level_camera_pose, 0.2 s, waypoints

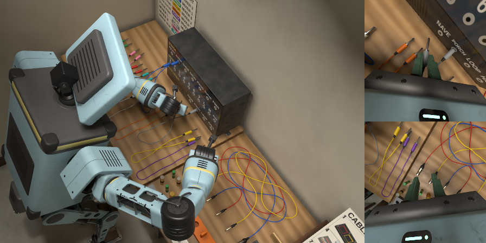R 150 1344 670, 7 93 37, 97 1 -22, 30. L 52 1442 1000, 20 82 53, 94 1 -35, 13. Base. Camera 1519, 4 84 54, 100 -5 0
R538836417507593537597501478030 L513861500520582553594501465013 B500500500

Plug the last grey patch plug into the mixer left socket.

L513847499520585549592501461000
